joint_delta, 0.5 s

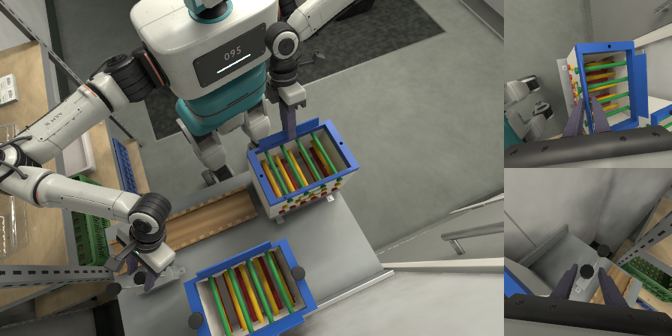R joints 115 72 -116 117 -117 101 -67, 431 -485 232, 17 -56 -81, -95 -31 2, 50. L joints 134 24 -108 136 -81 65 6, 331 53 264, 35 -8 -94, 91 -20 35, 19. Torso joints 383. Base. Camera 589 -220 912, -33 18 -93, 56 82 -4

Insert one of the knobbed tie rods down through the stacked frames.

R518501516500515523485450 L517513523502534515487500 B500500500
